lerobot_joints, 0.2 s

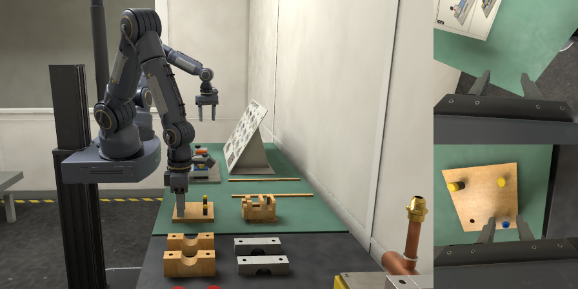R joints 30 26 -19 118 -13 24 -35, 292 -444 32, 0 1 -100, -1 -100 -1, 40. L joints 72 24 61 108 -47 63 -59, 382 386 162, 1 0 -100, -93 -38 0, 60. Torso joints 582. Base. Camera 358 -1364 449, 4 97 -24, 100 -4 0
{"right_j1.pos": 30.0, "right_j2.pos": 26.2, "right_j3.pos": -19.3, "right_j4.pos": 117.6, "right_j5.pos": -12.9, "right_j6.pos": 23.5, "right_j7.pos": -34.8, "right_grip.pos": 36, "left_j1.pos": 71.6, "left_j2.pos": 24.5, "left_j3.pos": 60.6, "left_j4.pos": 107.9, "left_j5.pos": -46.7, "left_j6.pos": 62.7, "left_j7.pos": -58.8, "left_grip.pos": 54, "t1.pos": 582.1, "forward.pos": 0.0, "left.pos": 0.0, "turn_left.pos": 0.0}

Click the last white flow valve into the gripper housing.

{"right_j1.pos": 29.9, "right_j2.pos": 26.1, "right_j3.pos": -19.3, "right_j4.pos": 117.6, "right_j5.pos": -13.0, "right_j6.pos": 23.6, "right_j7.pos": -34.7, "right_grip.pos": 0, "left_j1.pos": 71.6, "left_j2.pos": 24.5, "left_j3.pos": 60.6, "left_j4.pos": 107.9, "left_j5.pos": -46.7, "left_j6.pos": 62.8, "left_j7.pos": -58.7, "left_grip.pos": 54, "t1.pos": 582.1, "forward.pos": 0.0, "left.pos": 0.0, "turn_left.pos": 0.0}
